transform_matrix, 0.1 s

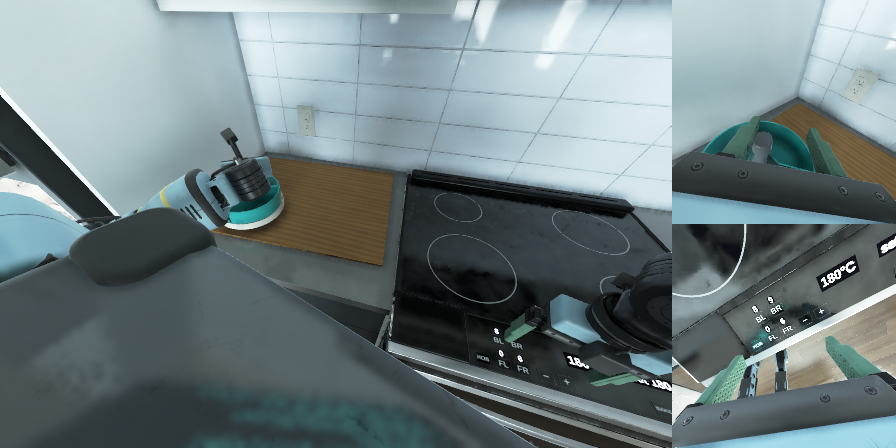R 380 -207 1015, 0 0 -100, 0 -100 0, 110. L 447 565 1110, 56 77 -30, 80 -60 -4, 65. Base. Head 32 45. Camera 93 43 1437, 60 37 -71, 53 -85 0
right matrix: 1.000 0.000 0.002 0.380 0.000 -1.000 0.002 -0.207 0.002 -0.002 -1.000 1.015; gripper: 0.110
left matrix: 0.216 0.800 0.560 0.447 0.219 -0.599 0.770 0.565 0.951 -0.044 -0.305 1.110; gripper: 0.065
base: 0.000 0.000 0.000
head: 0.557 0.785

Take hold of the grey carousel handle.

right matrix: 1.000 0.000 0.002 0.380 0.000 -1.000 0.001 -0.207 0.002 -0.001 -1.000 1.015
left matrix: 0.153 0.856 0.493 0.431 0.247 -0.517 0.820 0.578 0.957 -0.003 -0.291 1.108
head: 0.556 0.784
